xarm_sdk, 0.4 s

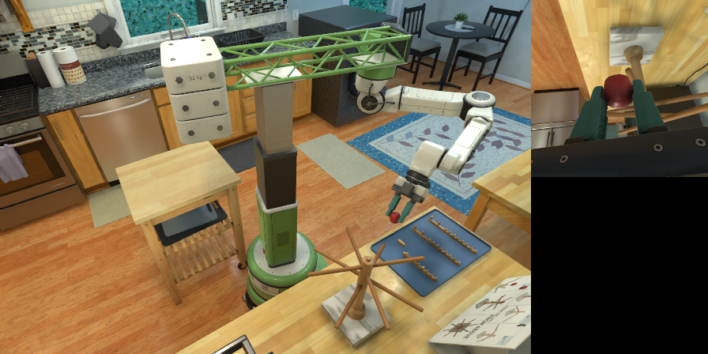R 185 -469 272, -55 -30 -78, 47 -88 0, 33. Base. Camera -385 -1072 1053, 18 76 -63, 96 -26 -5
arm.set_servo_cartesian([185.3, -469.1, 272.2, 179.9, 38.7, 28.3])
arm.set_gripper_position(295)
base.move(0.0, 0.0, 0.0)

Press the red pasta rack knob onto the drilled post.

arm.set_servo_cartesian([130.0, -512.8, 340.6, 180.3, 39.0, 34.0])
arm.set_gripper_position(2)
base.move(-0.1, 0.0, 0.0)
